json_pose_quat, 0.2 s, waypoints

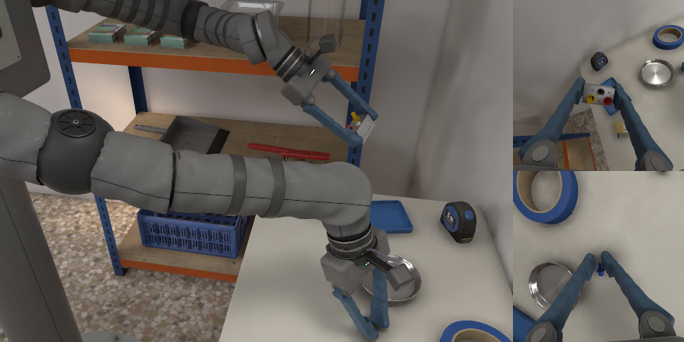R 759 -56 17, 32 -4 -95, -56 -82 -15, 11. L 694 238 207, 79 -4 -61, -33 -87 -38, 49. Camera 696 -534 614, -21 80 -56, 97 26 0
{"right": {"position": [0.759, -0.056, 0.017], "rotation": [0.030, -0.939, 0.302, -0.158], "gripper": 0.011}, "left": {"position": [0.694, 0.238, 0.207], "rotation": [0.099, -0.864, 0.240, -0.431], "gripper": 0.049}}

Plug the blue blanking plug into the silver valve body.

{"right": {"position": [0.758, -0.057, 0.017], "rotation": [0.029, -0.937, 0.308, -0.159], "gripper": 0.007}, "left": {"position": [0.694, 0.237, 0.207], "rotation": [0.096, -0.865, 0.239, -0.431], "gripper": 0.039}}
